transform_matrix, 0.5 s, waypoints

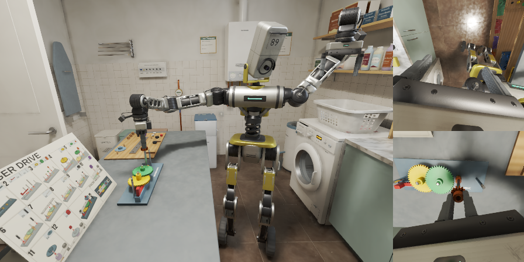R 489 -485 167, 0 0 -100, -86 -52 0, 21. L 229 332 466, 0 0 -100, 0 -100 0, 110. Base. Camera 1208 17 507, -90 -30 -32, -30 95 -3
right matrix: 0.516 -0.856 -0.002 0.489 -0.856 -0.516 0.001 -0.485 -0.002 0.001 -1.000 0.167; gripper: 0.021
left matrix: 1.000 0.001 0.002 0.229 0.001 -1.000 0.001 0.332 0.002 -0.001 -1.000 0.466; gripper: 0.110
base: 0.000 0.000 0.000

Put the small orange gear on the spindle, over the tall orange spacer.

right matrix: 0.516 -0.857 -0.001 0.489 -0.857 -0.516 0.001 -0.486 -0.002 0.000 -1.000 0.158; gripper: 0.000
